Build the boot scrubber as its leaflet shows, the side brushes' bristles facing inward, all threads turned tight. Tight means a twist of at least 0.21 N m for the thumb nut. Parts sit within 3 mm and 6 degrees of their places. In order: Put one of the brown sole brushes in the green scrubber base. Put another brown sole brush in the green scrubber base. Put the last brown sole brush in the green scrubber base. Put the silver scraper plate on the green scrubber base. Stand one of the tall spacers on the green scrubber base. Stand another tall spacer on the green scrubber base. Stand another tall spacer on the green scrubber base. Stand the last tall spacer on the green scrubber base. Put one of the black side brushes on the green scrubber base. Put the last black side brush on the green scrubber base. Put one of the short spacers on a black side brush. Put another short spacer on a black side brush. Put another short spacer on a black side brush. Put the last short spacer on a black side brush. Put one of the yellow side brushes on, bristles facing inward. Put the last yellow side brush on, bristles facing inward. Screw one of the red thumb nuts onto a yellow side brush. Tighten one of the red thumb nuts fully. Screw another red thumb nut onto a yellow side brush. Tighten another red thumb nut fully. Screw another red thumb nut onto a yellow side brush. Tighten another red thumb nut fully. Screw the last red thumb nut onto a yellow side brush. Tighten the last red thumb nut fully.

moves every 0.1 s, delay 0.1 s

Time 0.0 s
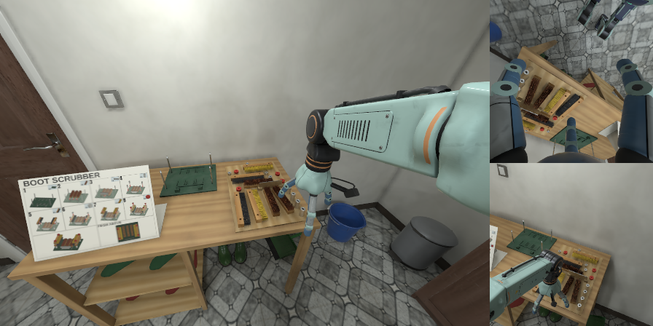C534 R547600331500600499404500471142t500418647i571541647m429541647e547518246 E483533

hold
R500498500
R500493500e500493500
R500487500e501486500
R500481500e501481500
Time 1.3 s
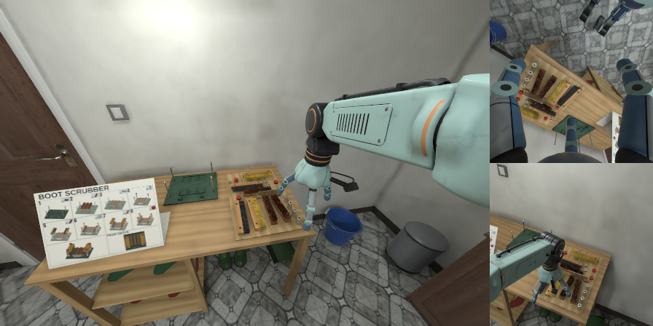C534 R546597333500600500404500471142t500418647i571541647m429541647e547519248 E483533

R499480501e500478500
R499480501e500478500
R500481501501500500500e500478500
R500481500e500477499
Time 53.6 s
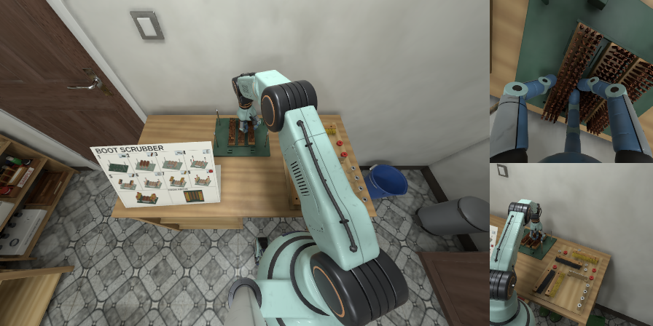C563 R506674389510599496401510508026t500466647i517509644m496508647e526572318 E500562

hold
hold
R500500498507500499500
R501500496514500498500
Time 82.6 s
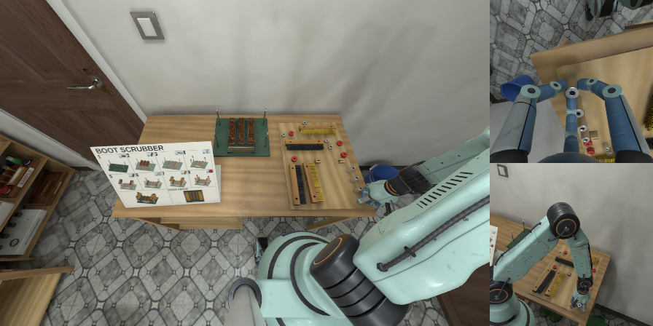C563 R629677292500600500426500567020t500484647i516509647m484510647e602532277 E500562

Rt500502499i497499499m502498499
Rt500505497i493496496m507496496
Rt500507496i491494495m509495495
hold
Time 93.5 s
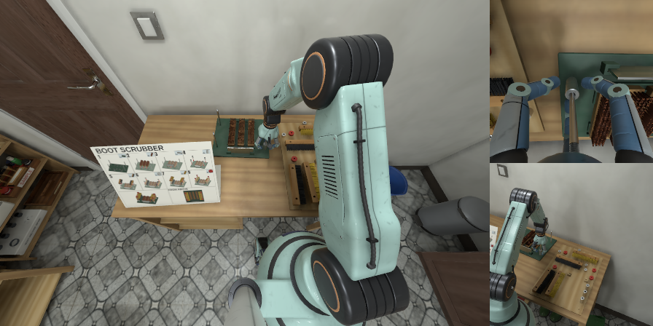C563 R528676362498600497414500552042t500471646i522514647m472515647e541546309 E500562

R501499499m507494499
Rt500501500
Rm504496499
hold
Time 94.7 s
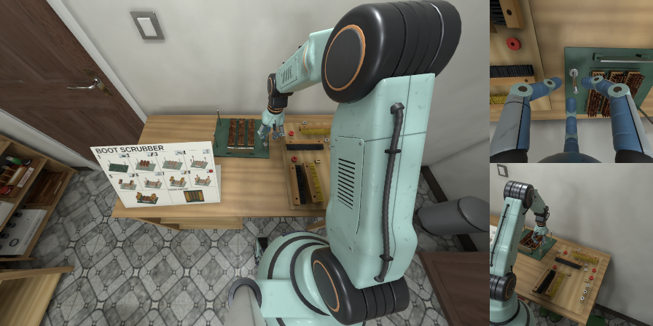C563 R531652361498600498415499552036t500474646i522513647m477513647e544532297 E500562

R545503475500504499500t500501499i498499499m502499499
R546508474500504499500t500499501i501501501m498501501
R547509473500503499500
R548508473500503499500i502501501
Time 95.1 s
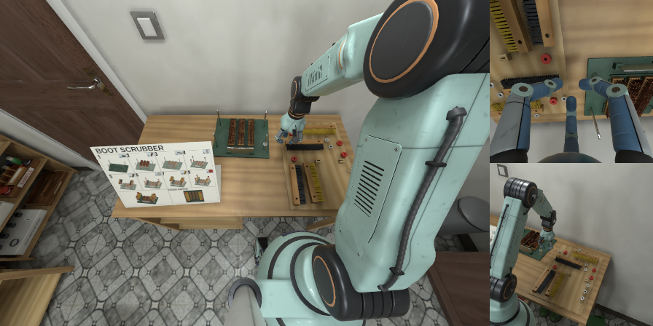C563 R549650350498600499417499556030t500476646i519512645m480511645e552525290 E500562

R546508474500504499500
R547508473500504499500
R547509473500504499500
R547508473500504499500
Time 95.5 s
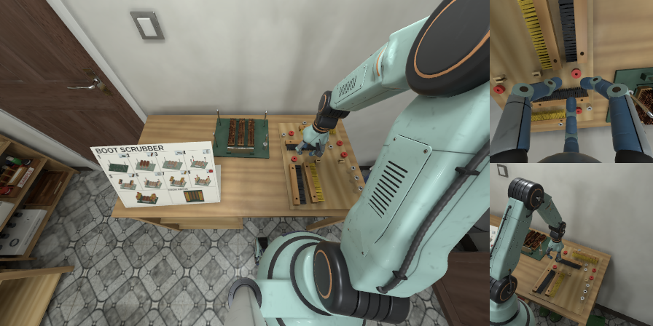C563 R570654338499600500421499561034t500475647i521512646m478512647e561522286 E500562

R547508473500504498500
R547508473500503498500
R547508473500503499500
R548509473500504499500
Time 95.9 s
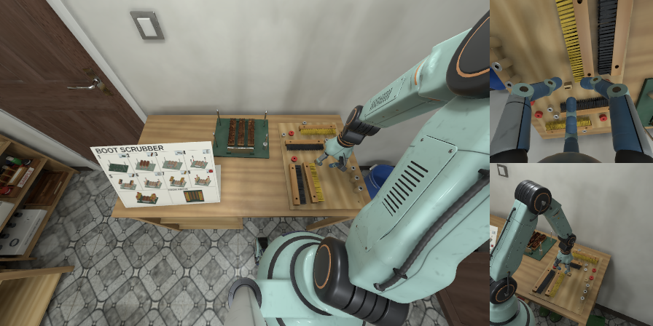C563 R591657326499600500424499565034t500475647i521513646m478512647e571522283 E500562

R548509474500504498500
R548508473500504498500
R548508473500503499500
R547508474500503499500
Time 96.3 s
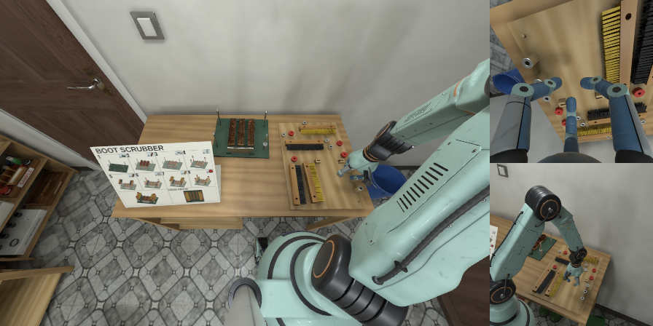C563 R611661314500600501428499570034t500475647i521513646m478512647e582523280 E500562

R540511478500503499500
R525515486500502499500
R511514494500501499500
R504508498
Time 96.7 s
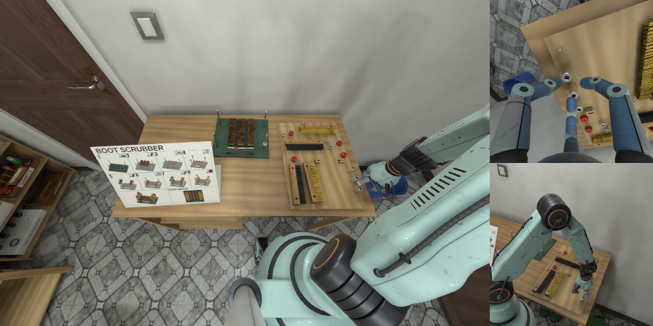C563 R628666305500600502431499572034t500475647i521513646m478512647e593527278 E500562

hold
hold
R500506500
R501513499
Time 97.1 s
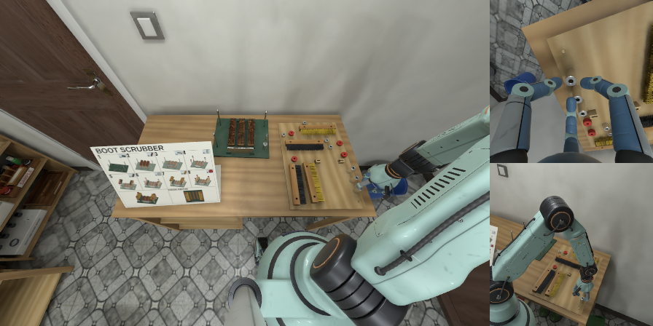C563 R629668304501600502431499572034t500475647i521513646m478512647e595529279 E500562

R501515499
R500513500
R500512500
R500511500
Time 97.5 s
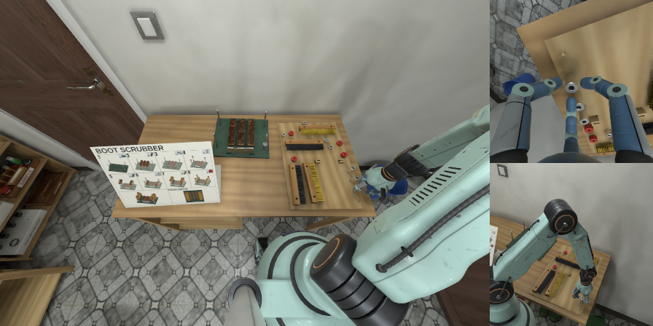C563 R629674304501600501431500572034t500475647i521513646m478512647e598532281 E500562

R500507500
hold
hold
Rt500505500i496498500m504498500
hold
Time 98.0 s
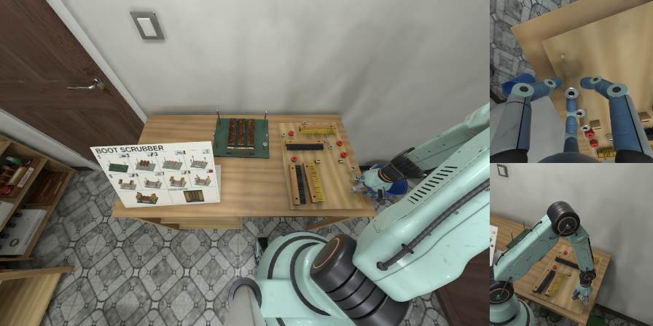C563 R629677304501600501431500572034t500475647i521513646m478512647e600534283 E500562

Rt500506500i496498500m504498500
Rt500505500i496498500m504498500
Rt500505500i496498500m504498500
Rt500505500i496497500m504497500
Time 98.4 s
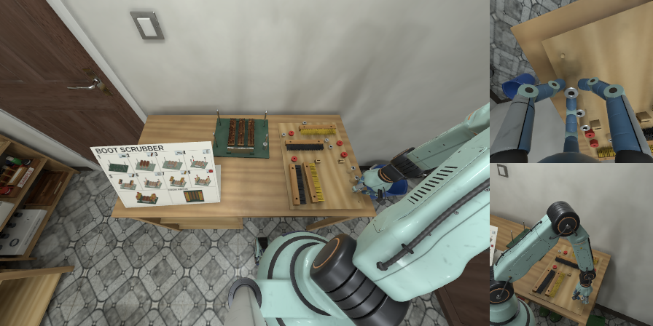C563 R629677304501600502431500572023t500481647i517510646m483510647e599534283 E500562

Rt500506500i496497500m505497500
Rt500503499i498498499m503498499
Rt500505497i494496496m507496496
Rt500507496i492495495m509495495
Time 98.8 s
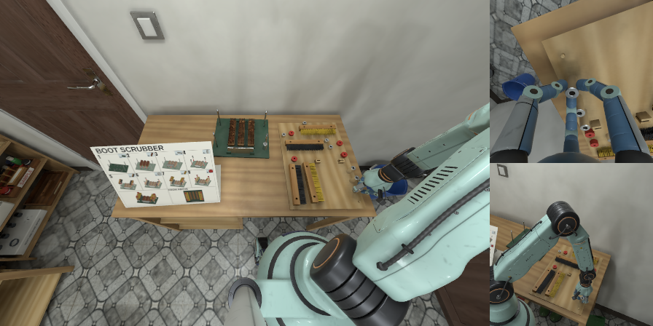C563 R629677304501600502431500572018t500484648i515509647m485509648e599534283 E500562

hold
Ri492496496
hold
hold
R500487500
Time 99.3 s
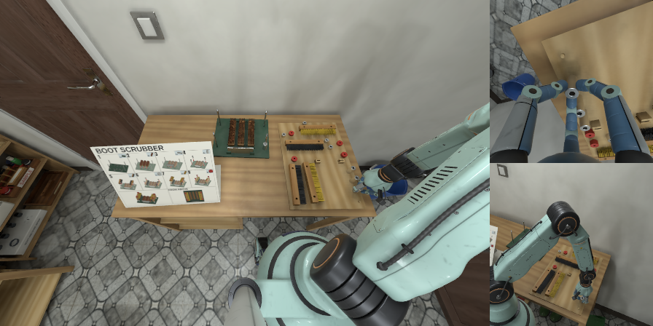C563 R629677304501600502431500572016t500485647i514508646m486509647e599534283 E500562

R499474501
R494468505
R487468511
R477475521
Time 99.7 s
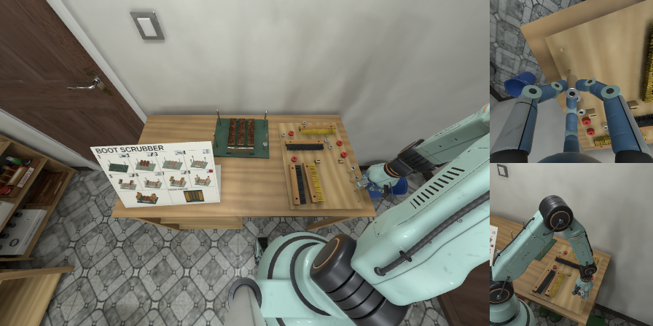C563 R627666306501600502431500573016t500485647i514508646m486509647e594528279 E500562

R468482531500499500500
R463486536i492497497
R461488537500499501500
R461490537500498501500
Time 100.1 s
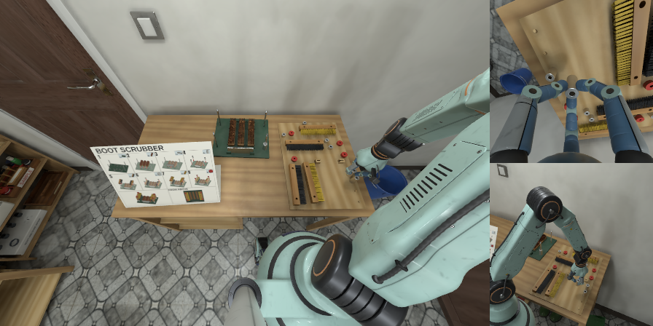C563 R613658319502600501430500572016t500485647i514508646m486509647e583523280 E500562

R461490538
R461490537
R461490537501499501500
R461490537501498501500
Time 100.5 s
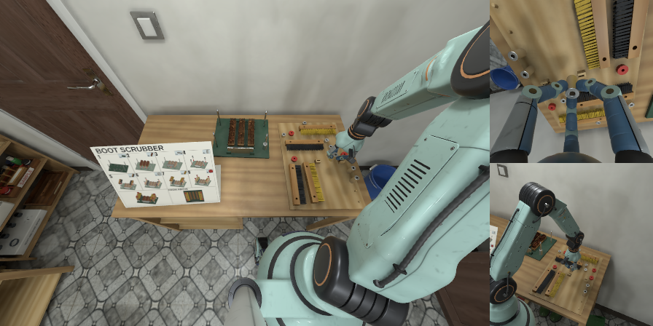C563 R596653336502600501429501571016t500485647i514509646m486509647e573523284 E500562

R462490536
R462490536
R461490537500499501500t500506497i492497496m508494495
R461490537500498501500
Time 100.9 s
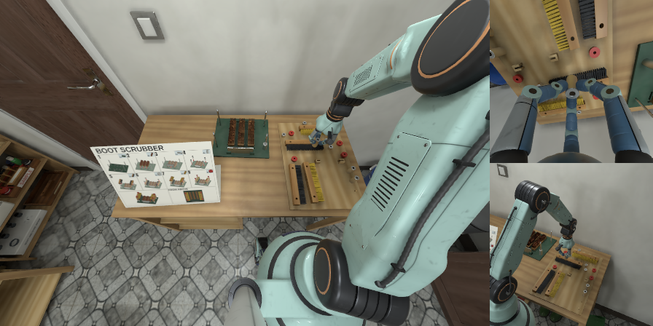C563 R579649352501600501428500569016t500485647i514509646m486509647e565525289 E500562

R461490537
R461490537501499500500
R461490537501499500500
R462490536501499501500
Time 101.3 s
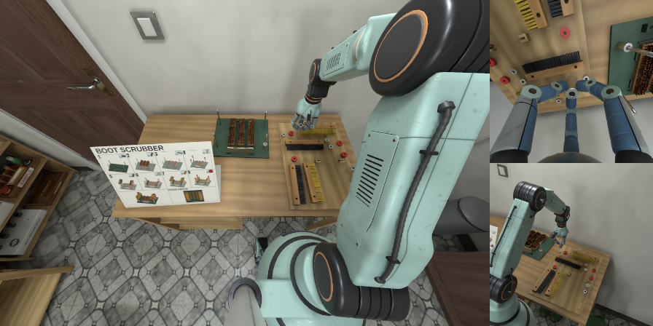C563 R562644369502600501427500568016t500485647i514509646m485508646e558530296 E500562

R462490537500498501500
R461490537
R461491536501499500500
R462490536
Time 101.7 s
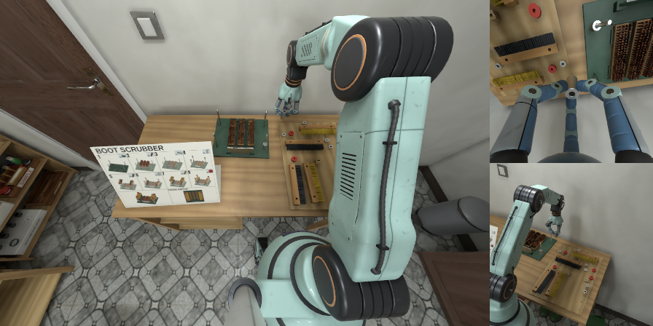C563 R545640385501600501425501566016t500485647i514509646m485508646e550539304 E500562

R463490535501499501500
R472493527
R480495519i493496497m509496496
R490497510
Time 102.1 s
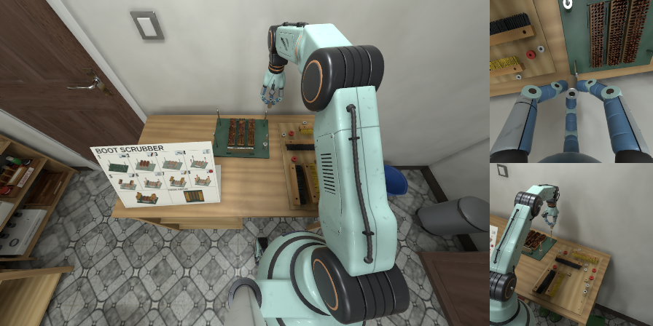C563 R531636398501600501425500566016t500485647i514509646m485508646e543551313 E500562

hold
hold
R501500500500499500500
R500500500
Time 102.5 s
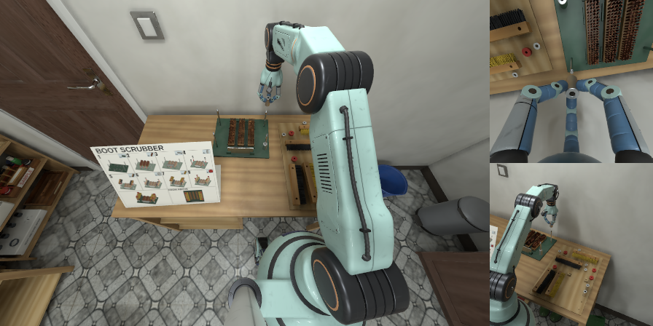C563 R529636400501600502424500565016t500485646i514509646m485509646e542554315 E500562

hold
R500501500
R501508500
R501516501500500501500
R501518501
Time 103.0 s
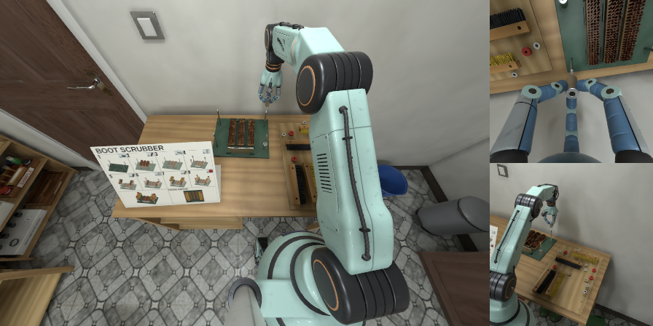C563 R529638400501600502424500565016t500485646i514509646m485509646e542555315 E500562

R501516500500500501500
R500512500
R500508500
R500506500
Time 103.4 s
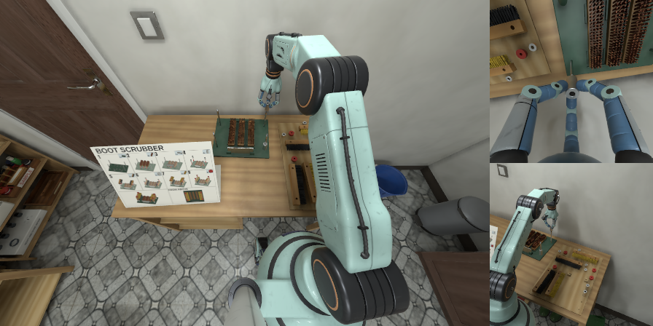C563 R530644400500600501424499565016t500485646i514509646m485509646e542557316 E500562

R500506500
hold
hold
hold
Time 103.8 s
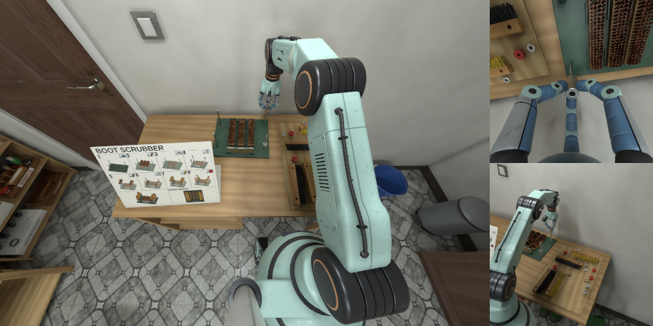C563 R530647400500600501424499565016t500485646i514509646m485509646e542558317 E500562

R500511499
R500522500
R500529500
R500530500
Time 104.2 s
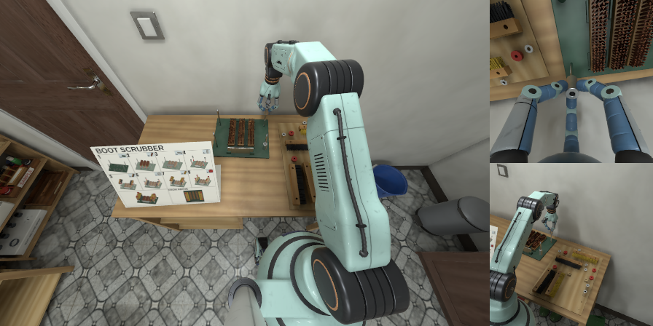C563 R529652400500600501424499565016t500485646i514509646m485509646e542560318 E500562

R500532499
R500531500
R500531500
R501529500
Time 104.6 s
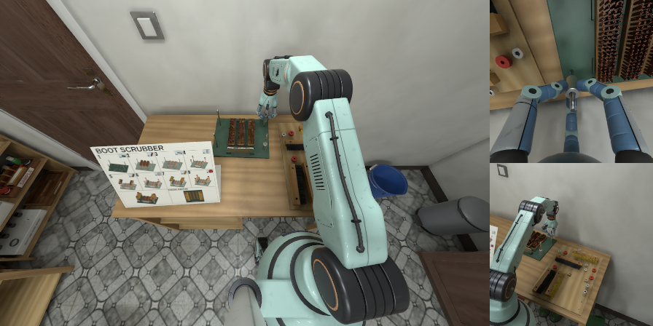C563 R529665400500600501424499565016t500485646i514509646m485509646e542567320 E500562

R501522500
R500513500
R500506499
R500502499
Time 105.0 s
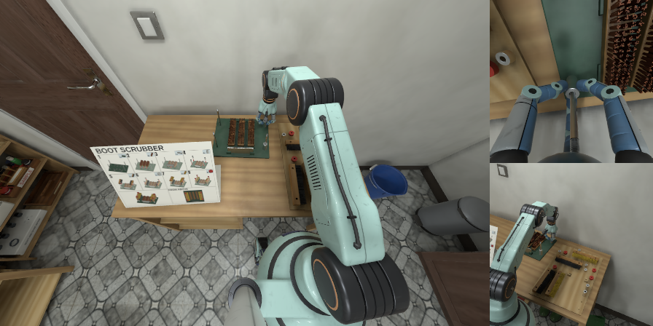C563 R530675400500600501424499565016t500485646i514509646m485509646e542572322 E500562

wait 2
Rt500503499i496498498m504497498
Rt500499500i499500500m501500500
Rt500498500i502501500m498501500
Rt500496500i504502500m497502500
Rt500492500i507504500m494503500
Ri505502500m494503500
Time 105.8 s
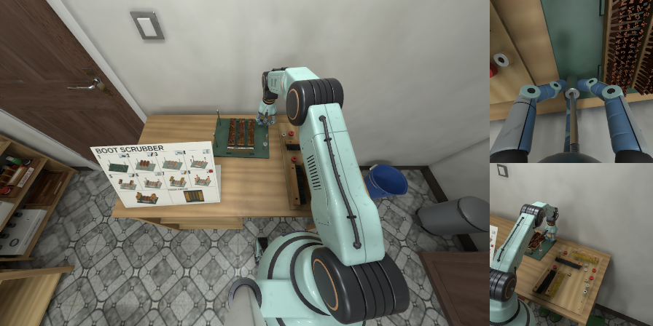C563 R530676400500600501424499565021t500483646i516510647m483510647e541572322 E500562

Rm497501500
hold
hold
hold
R500486500
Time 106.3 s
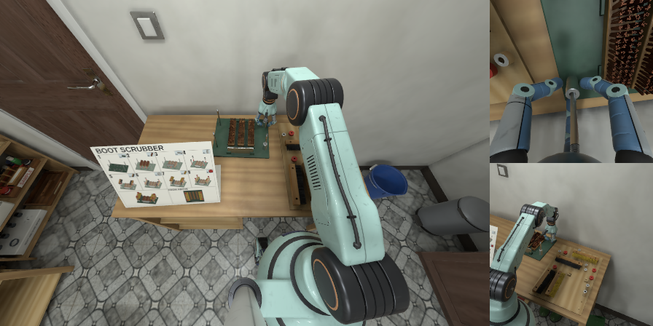C563 R530676400500600501424499565033t500476647i521512647m478512647e541572322 E500562

R500471500
R500456500
R502451499
R510453492500497500500
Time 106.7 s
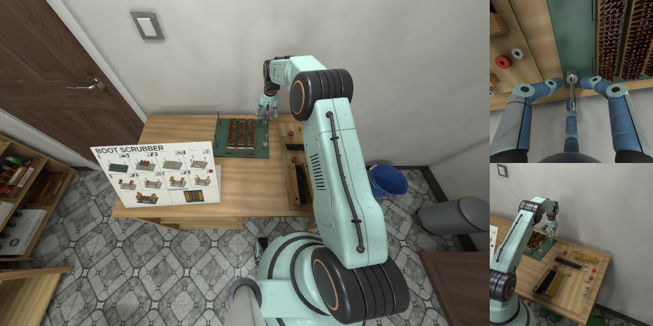C563 R530661400499600502424498565033t500476647i521512647m479512647e542565320 E500562

R520462483499493500500t500499500i501500500
R531480474499489500500
R539498468500486500500
R542506466500485499500
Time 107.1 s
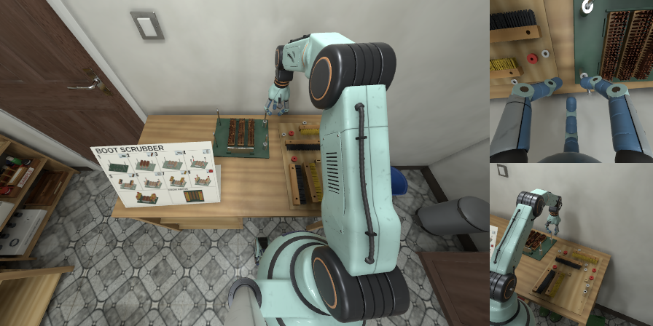C563 R540649391499600502416498555033t500475647i521512647m479512647e547550313 E500562

R542507465500485499500
R542508465499485499500
R542508465499485499500
R542508466500485500500
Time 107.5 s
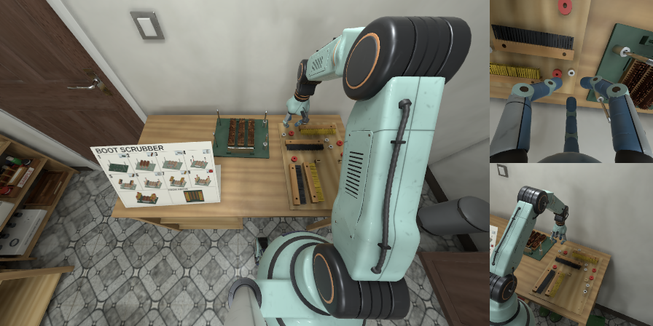C563 R559652375499600502406499534034t500475647i522512647m479512647e555538305 E500562

R542507466500485500500
R542507466499486499500
R542508465499486499500
R542508465500485499500
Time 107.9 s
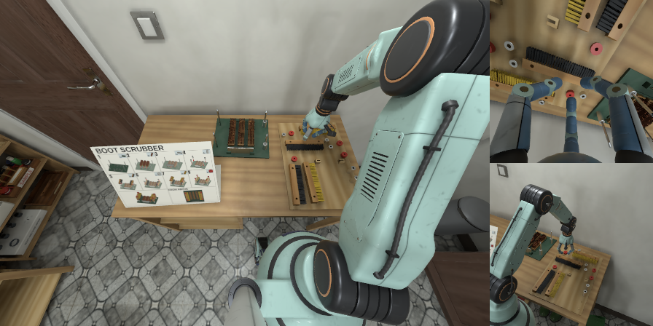C563 R577655360499600502401498512034t500475647i522512647m479512647e564532298 E500562

R542507465500485499500
R541507466500485499500
R542508466500485499500
R542507466499485499500
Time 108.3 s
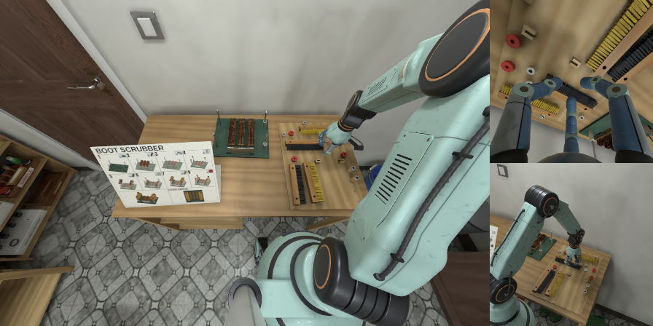C563 R596658344498600502401499489034t500475647i522512647m479512647e573529292 E500562

R542507465499485499500
R542508465500485499500
R543508465500485499500
R542507466499485499500
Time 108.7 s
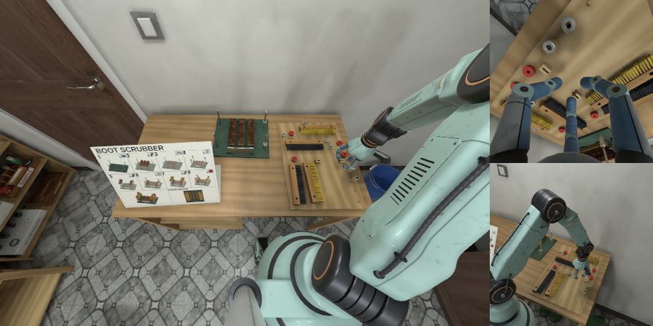C563 R614662329498600502406499467034t500475647i522512647m479512647e583529287 E500562

R539508468499486499500
R527513477500490499500
R514515488500494499500
R505510496
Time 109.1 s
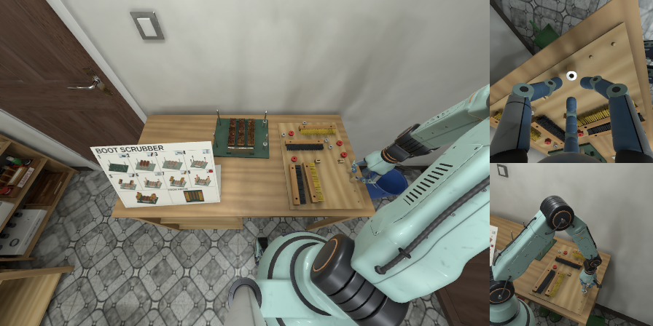C563 R628667317498600502413499451034t500475647i522512647m479512647e593531283 E500562

hold
hold
hold
R500506501
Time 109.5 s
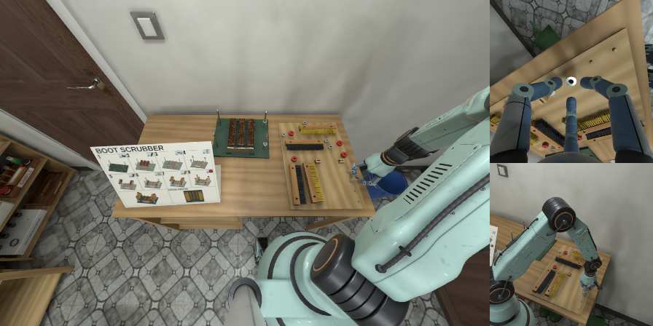C563 R629668317499600502414500450034t500475647i522512647m479512647e595532284 E500562

R501513501
R501515501
R500513500
R500511500
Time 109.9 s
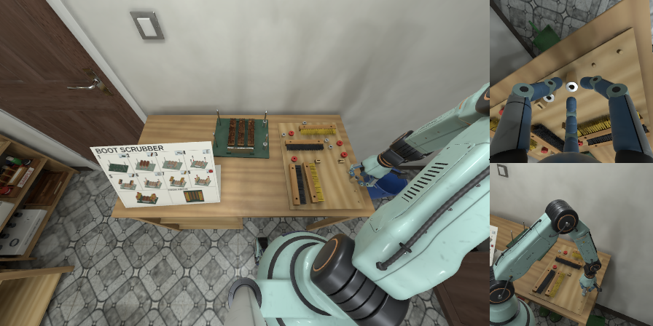C563 R629673317499600502414500450034t500475647i522512647m479512647e597535286 E500562

R500510500
R500506500
hold
hold
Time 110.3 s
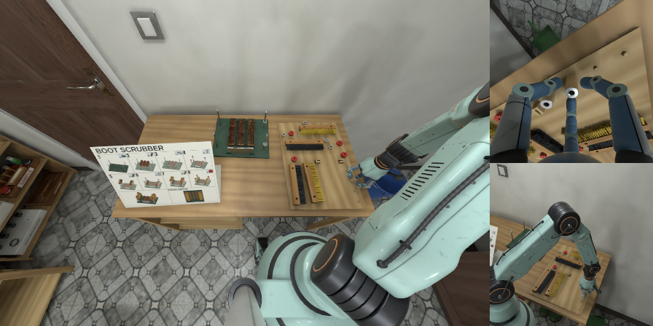C563 R629677317499600502414500450034t500475647i522512647m479512647e598538288 E500562

Rt500505500i495498500m505497500
R500501500499500500500
Rt500505500i495498500m505497500
Rt500505500i495497500m505497500
Rt500505500i496497500m505497500
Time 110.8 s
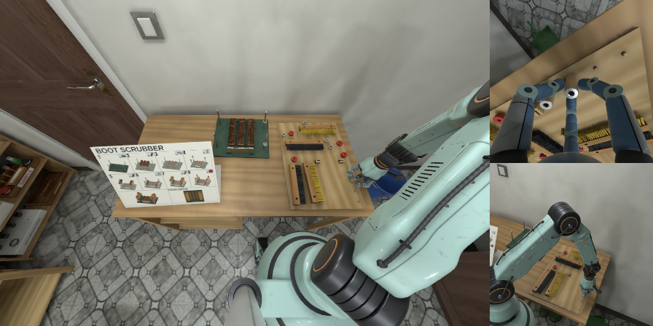C563 R629677317499600501413499450023t500481647i517510647m484509647e598538288 E500562

Rt500505500i495497500m505497500
Rt500502499i497498498m503498498
R500500500t500504497i493496496m507496495
Rt500506496i491495495m510494494
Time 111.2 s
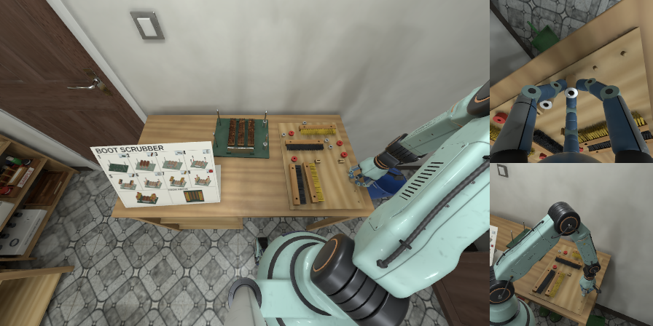C563 R629677317499600501414499450018t500483647i515509647m485508647e598538288 E500562

hold
Rm508495496
hold
hold
R499487500501500500500
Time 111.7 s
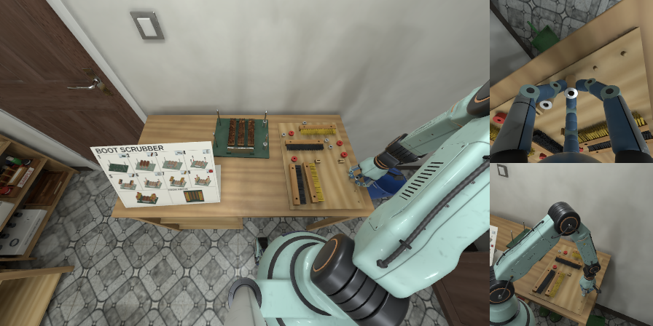C563 R629677317499600501414499450017t500483646i514508646m486508646e598538288 E500562

R496475501
R482474505500497500500
R466480509500493500500
R455485513500492500500
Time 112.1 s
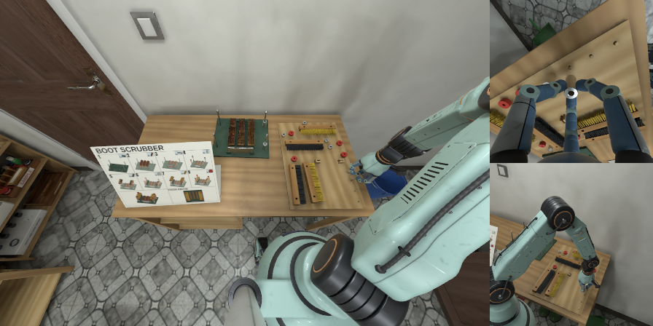C563 R624668318499600501415500447017t500483646i514508646m486508646e593532285 E500562

R450488515500491500500
R447490515500490501500
R447490515500490501500
R447490516500490501500
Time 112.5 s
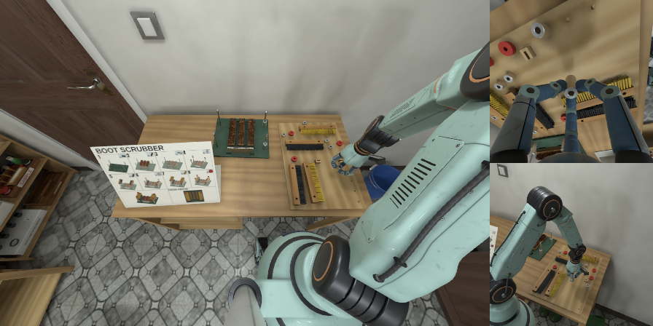C563 R602662325499600501424500435017t500483646i514508646m486508646e580526285 E500562

R448490515500491501500
R447490515500491501500
R448489515500491501500
R449490515500490501500
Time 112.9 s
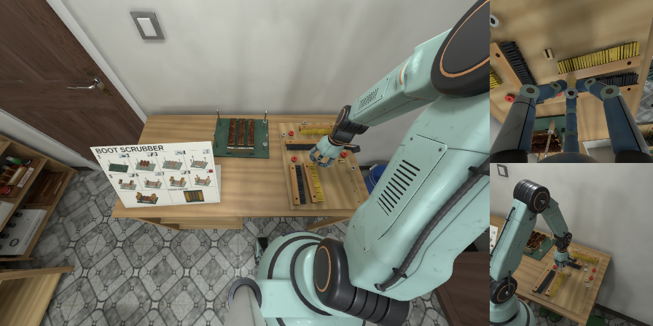C563 R578658331499600501434500425017t500483646i514508646m486508646e567522285 E500562

R448490516500490501500
R448490516500491501500
R448490515500491501500
R447490515500490501500
